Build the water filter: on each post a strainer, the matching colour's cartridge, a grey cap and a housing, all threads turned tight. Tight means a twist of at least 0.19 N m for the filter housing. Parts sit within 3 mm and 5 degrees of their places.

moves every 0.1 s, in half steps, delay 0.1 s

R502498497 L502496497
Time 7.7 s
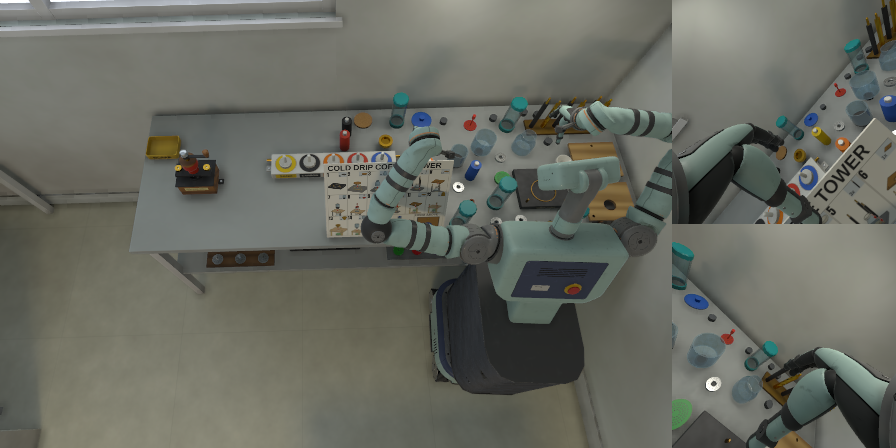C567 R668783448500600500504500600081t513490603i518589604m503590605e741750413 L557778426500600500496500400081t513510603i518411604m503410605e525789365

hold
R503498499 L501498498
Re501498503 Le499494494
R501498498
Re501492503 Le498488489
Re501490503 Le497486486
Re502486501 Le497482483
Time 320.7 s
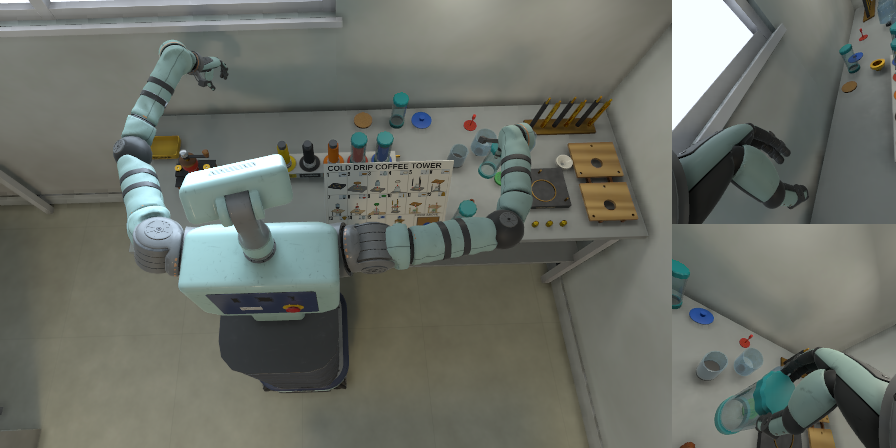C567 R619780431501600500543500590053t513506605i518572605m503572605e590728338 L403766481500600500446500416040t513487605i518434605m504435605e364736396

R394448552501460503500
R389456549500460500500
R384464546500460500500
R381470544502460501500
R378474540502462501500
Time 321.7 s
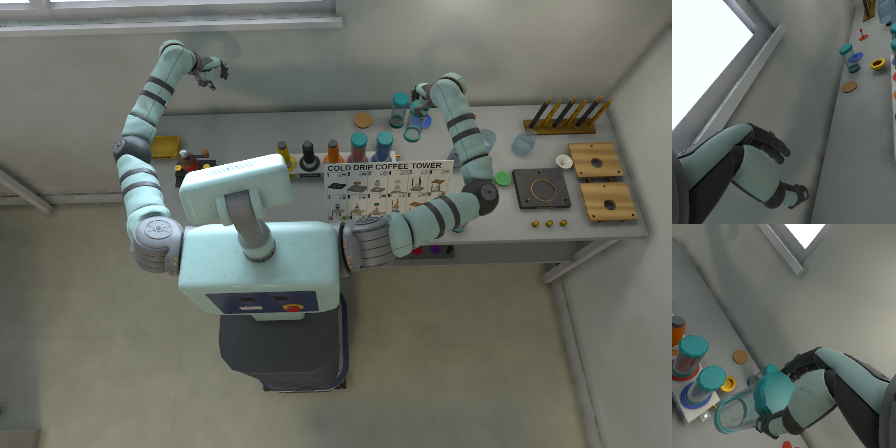C567 R555765455500600500469500595053t513506605i518572605m503572605e583736363 L403766482500600500446500416040t513487605i518434605m504435605e364736396

R374492513502462501500
R373496508501462503500
R372500502501462503500
R372504498500462500500
R376510495500462500500
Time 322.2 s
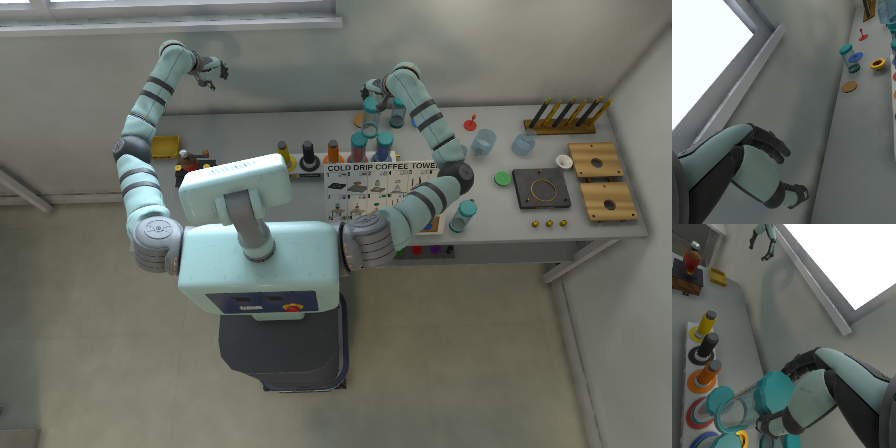C567 R520765458500600500437500577053t513506605i518572605m503572605e571741379 L403766482500600500446500416040t513487605i518434605m504435605e364736396

R387518493502464501500
R404524490502470501500
R433530489499476502500
R459532493499482502500
R483518496
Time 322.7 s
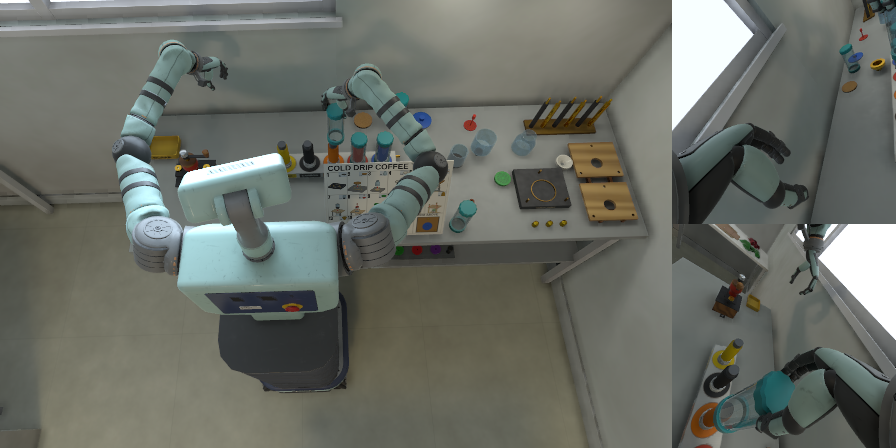C567 R494772457500600499417501556053t513506605i518572605m503572605e558747390 L402766482500600500446500416040t513487605i518434605m504435605e364736396

R498504496502498501500
hold
hold
hold
hold
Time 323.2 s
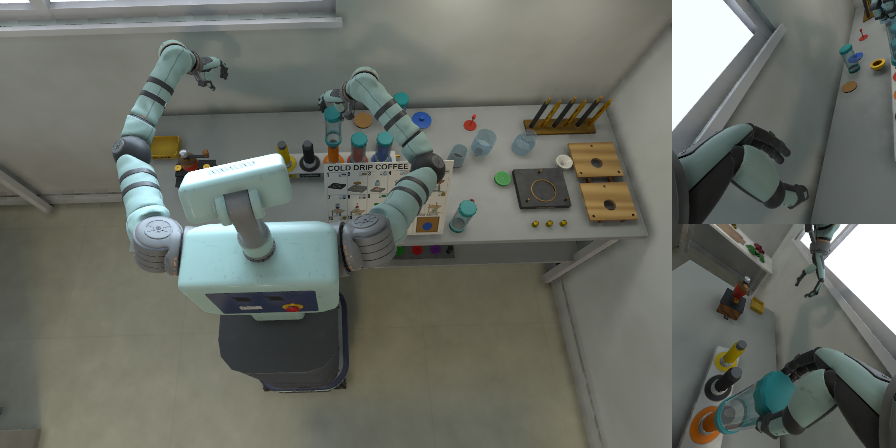C567 R493774457500600500416500554053t513506605i518572605m503572605e556749390 L403766481500600500446500416040t513487605i518434605m504435605e364736396

hold
R502498497
hold
Rt501516499i498491500m501494500
hold
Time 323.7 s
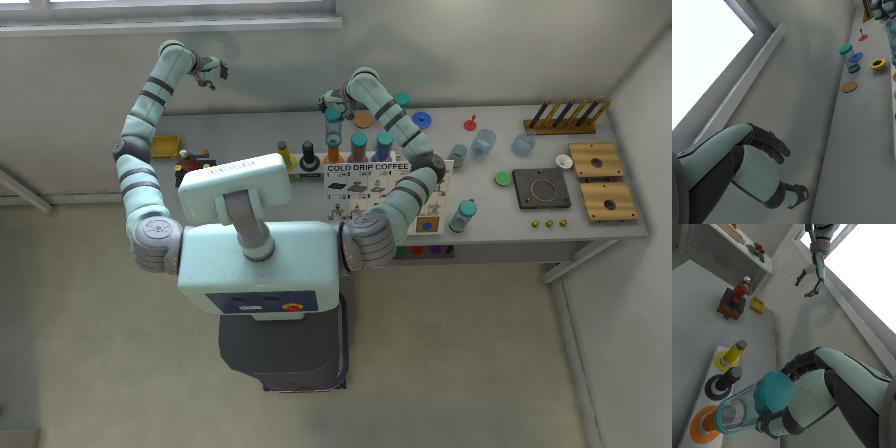C567 R493774457500600500416500554053t513506605i518572605m503572605e557749390 L403766482500600500446500416040t513487605i518434605m504435605e364736396

hold
R498506499
R497522498501500498500
R498540496e491532492
R501554496
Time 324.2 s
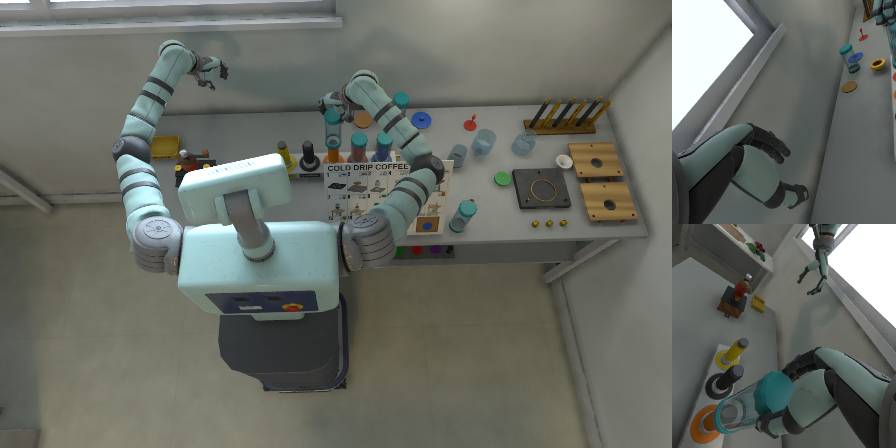C567 R493778457501600501416500554053t513507605i517572605m503572606e556750389 L403766482500600500446500416040t513487605i518434605m504435605e364736396

R499562497
R499562497
R499562497
R501560498
R499552497
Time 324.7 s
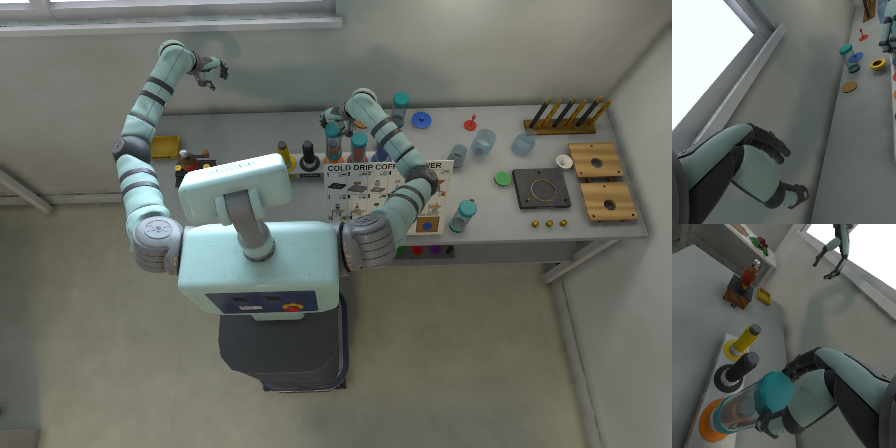C567 R493796457501600500416500554053t513507605i517572605m503572606e554760386 L403766482500600500446500416040t513487605i518434605m504435605e364736396

R501542496
R499528497
R499516497
R499510497
R499510497t499516499i500490500m501493499
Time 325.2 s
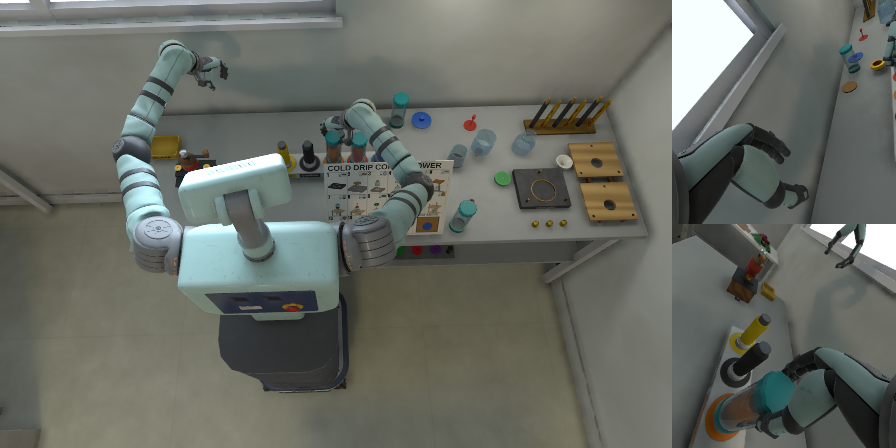C567 R493806457501600500416500554053t513507605i517572605m503572606e552765384 L403766482500600500446500416040t513487605i518434605m504435605e364736396

R499510497
R499508497
hold
R502500497
hold
hold
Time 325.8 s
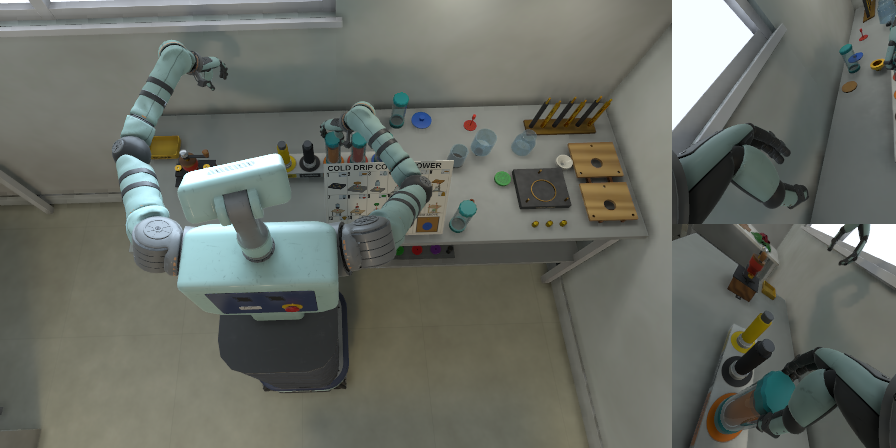C567 R492809457500600501416500554053t512507605i517573606m504573606e551767383 L402766481500600500446500416040t513487605i518434605m504435605e364736396

R502500497500524500500
R501500498500550500500
R501500498500570500500t502515499e498520482
R501500496500582500500
R499500497500590500500
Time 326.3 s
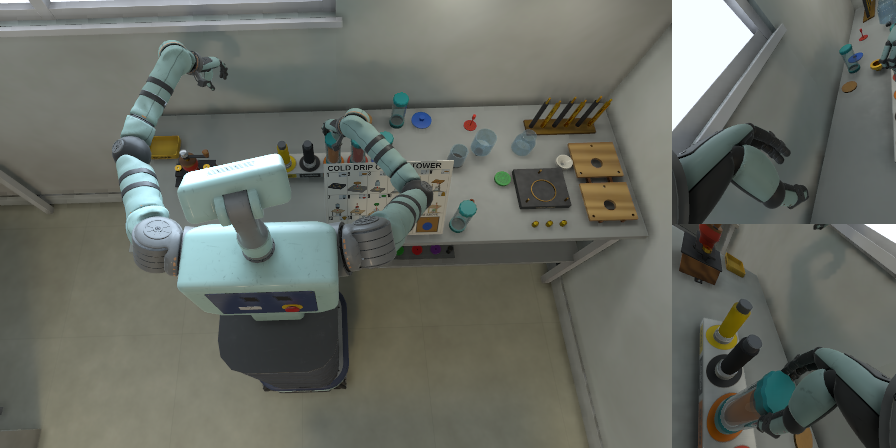C567 R492809457501600500444500583053t512507605i518573606m504573606e552769381 L402766481500600500446500416040t513487605i518434605m504435605e364736396

R499500497501592498500
R499500497501592498500
R499500497500592500500
R499500497500590500500
R500500500501590498500
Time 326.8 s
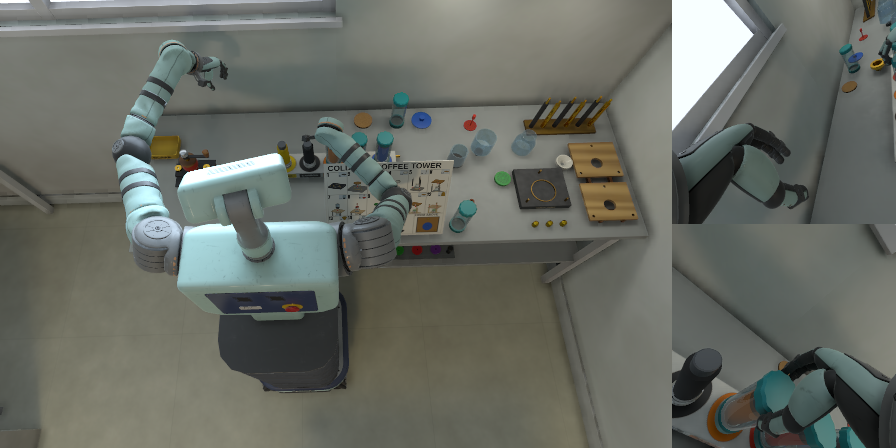C567 R492809457500600500519500598053t513507605i518573606m504573606e538778380 L403766481500600500446500416040t513487605i518434605m504435605e364736396

R500500500501592498500
R500500500501590498500t501511499i499492499m500494499
R499500497499576497500t500504500i500498500m500498500
R499500497498558499500t501500500i500501500m500501500
R499500497500532500500t500499500i500502500m500502500
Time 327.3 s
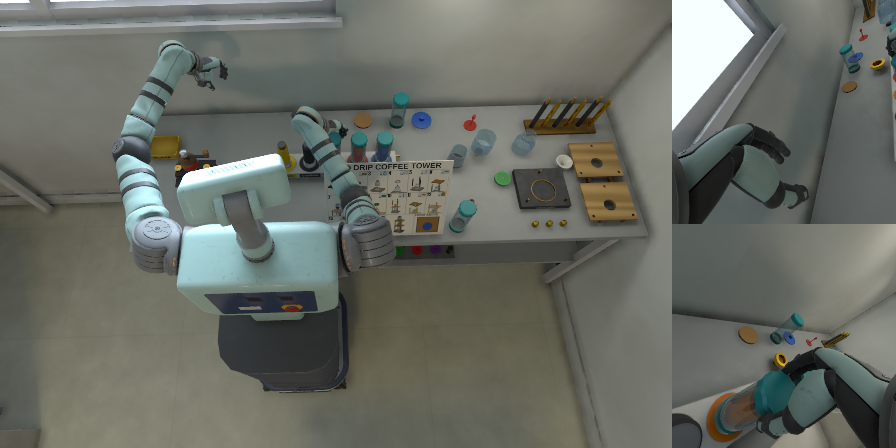C567 R492809457500600499587500549054t512506605i518573605m504573605e510781382 L402766481500600500446500416040t513487605i518434605m504435605e364736396

Rt501498500i500502500m500502500
R501498496501502498500t500497500i500502500m500502500
Rt500496500i500504500m500504500
hold
R502496497503482499500t500497500i500502500
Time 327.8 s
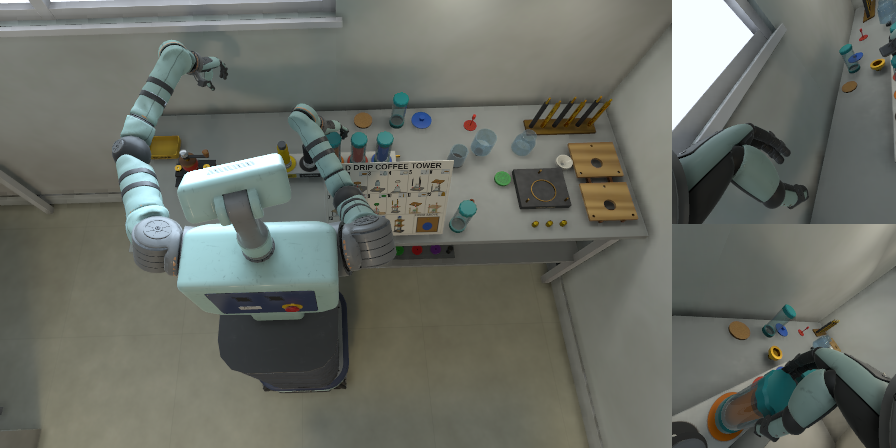C567 R492809457501600499591500541062t512503605i518578605m504578605e505780382 L402766481500600500446500416040t513487605i518434605m504435605e364736395

R502496497503456499500i500499500e561514495
R503496495504432498500i500499500
R503498495504414498500
R503498495503406499500e625482496
R505498496500404500500i500501500
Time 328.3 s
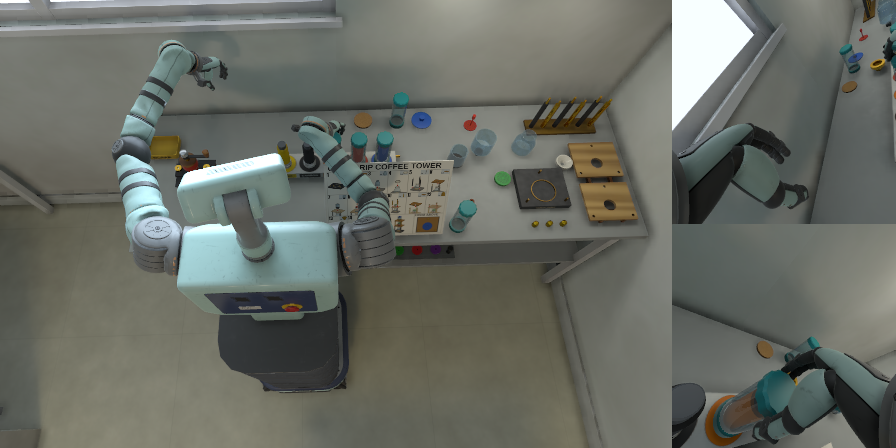C567 R492809457502600504554496584065t512500605i518578605m504579605e523783380 L402766481500600500446500416040t513487605i518434605m504435605e364736396

R505498496499404502500
R502496497499404502500
R502496497499404502500
R504494498499404502500
R504494501499404502500
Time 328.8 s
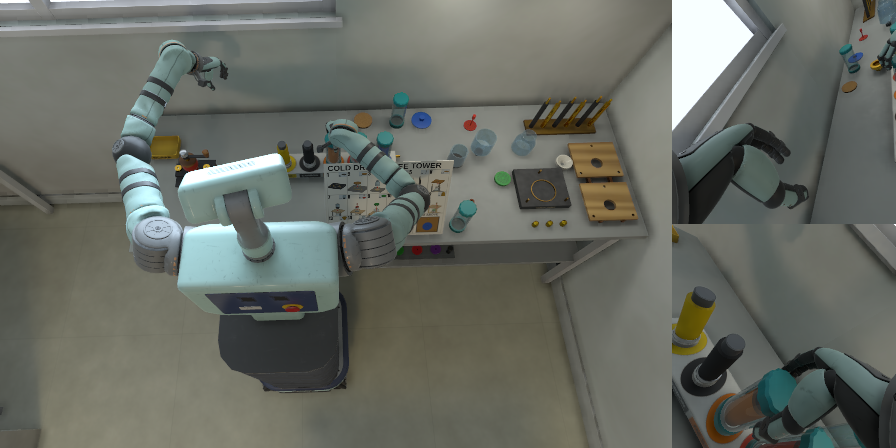C567 R492810456500600503466497594066t512500605i518579605m504579605e550772379 L403766481500600500446500416040t513487605i518434605m504435605e364736395

R504494501499406504500
R503494502499406504500
R502492504499406502500e460486539
R501492503500406500500
R497494501501406498500t500501500i500499500m500499500
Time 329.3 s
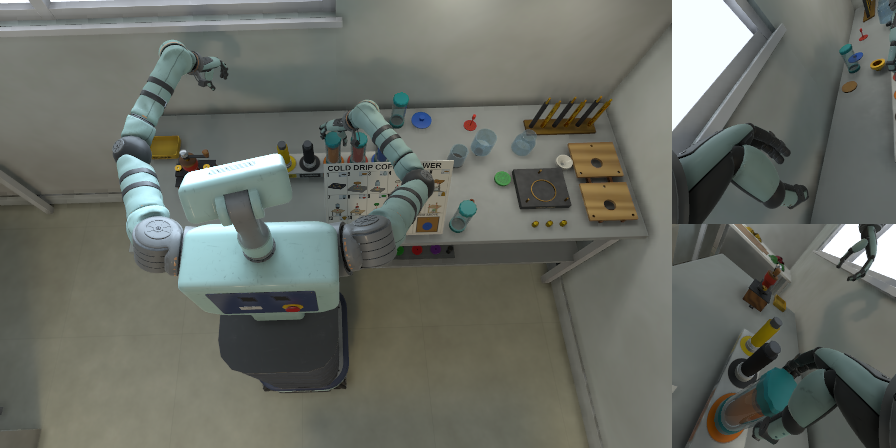C567 R493810457497600500405497531066t512500605i518579605m504579605e552763385 L403766481500600500446500416040t513487605i518434605m504435605e364736396

R497494501501418496500t500506500i500493500m500493500
R498494499501434496500i500495500
R498494496501460496500t500504500i500495500
Rt500504500i500501500m500501500
hold
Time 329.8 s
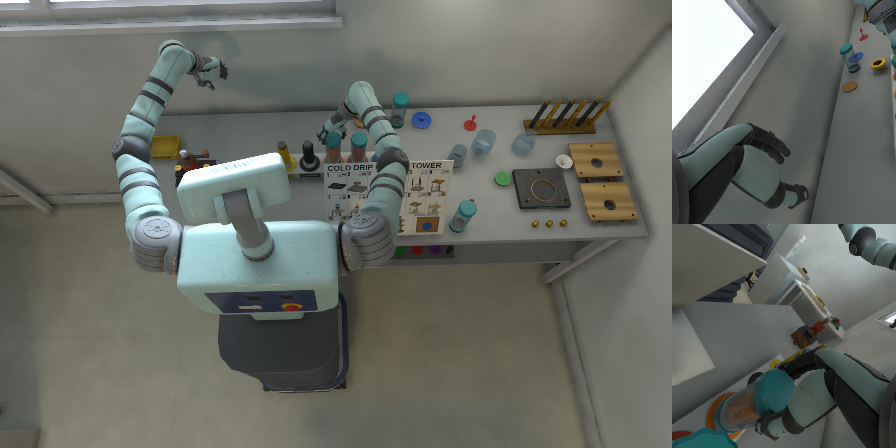C567 R492809457500600500404500472056t513505605i518574605m503573605e535756397 L402766482500600500446500416040t513487605i518434605m504435605e364736395

Rt500504500i500497500m500498500
Rt501509500i500492500m500495499
Rt501514499i500488500m500492499
R501498496500508500500
R502498497500532500500t501515499i499489500
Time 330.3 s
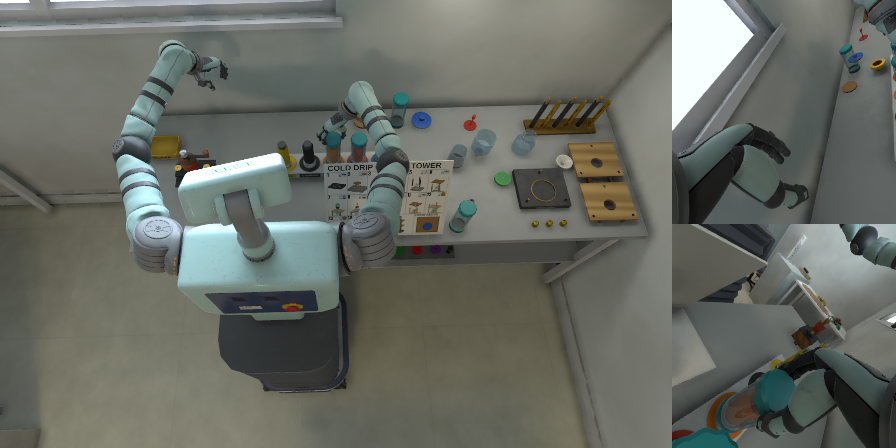C567 R493809457500600500404500473053t512508605i518573605m503573605e534756397 L402766482500600500446500416040t513487605i518434605m504435605e364736395

R502498497500558500500
R502498497500578500500
R502498497500592500500
R501498496502598501500
R501498496502598501500
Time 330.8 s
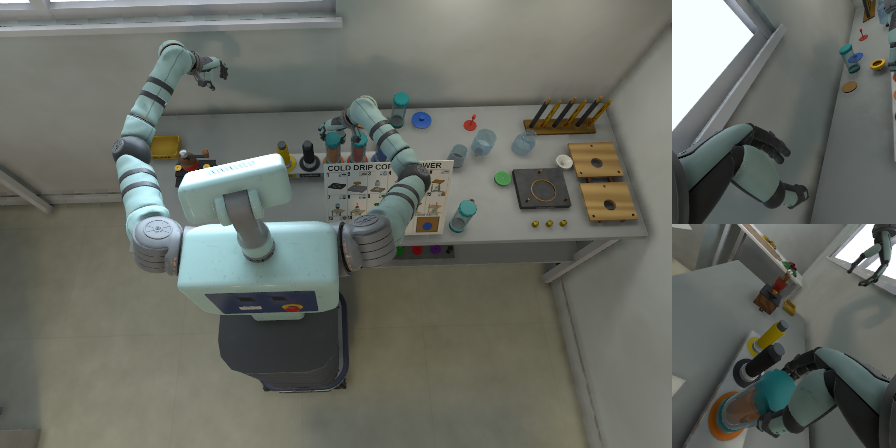C567 R493809457501600499408501539053t512508605i518573606m503573605e549761388 L403766481500600500446500416040t513487605i518434605m504435605e364736395

R501498496500596500500
R498498496500596500500
R498498496502598501500e477536492
R499498497502598501500
R498498499501598498500
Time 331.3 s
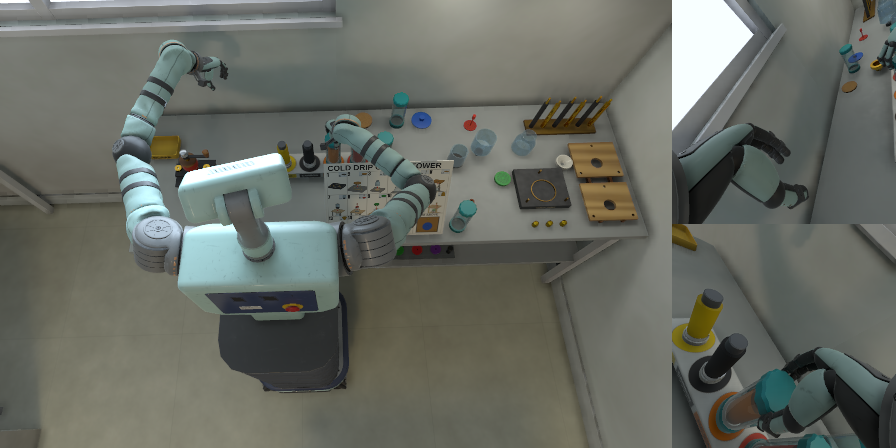C567 R492809457500600499467501594053t512508605i518573606m503573605e553765383 L403766482500600500446500416040t513487605i518434605m504435605e364736396

R498498499501598498500
R498498499501598498500
R498498499501598498500
R498498499501598498500
R498498499499592497500t501509500i500494500m501496500
